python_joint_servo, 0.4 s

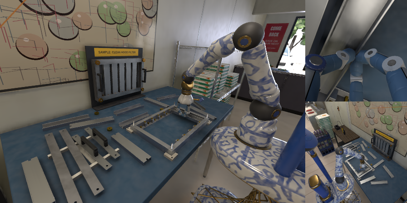R joints -56 29 -56 122 28 45 -107, 425 40 890, -2 -8 -100, 0 100 -8, 0, tips 0 -9 146, 5 4 145, -6 4 145. Torso joints 501. Base. Camera 67 774 1301, 60 -70 -39, -74 -67 7
arm.servo_j([-0.977, 0.513, -0.974, 2.131, 0.483, 0.794, -1.868])
arm.gripper.move(0.000)
arm.move_thumb(0.000, -0.009, 0.146)
arm.move_index(0.005, 0.004, 0.145)
arm.move_middle(-0.006, 0.004, 0.145)
torso.move(0.501)
base.move(0.000, 0.000, 0.000)

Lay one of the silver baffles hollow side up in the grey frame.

arm.servo_j([-0.961, 0.526, -0.954, 2.136, 0.498, 0.776, -1.877])
arm.gripper.move(0.003)
arm.move_thumb(0.000, 0.003, 0.139)
arm.move_index(-0.009, -0.005, 0.135)
arm.move_middle(0.008, -0.004, 0.136)
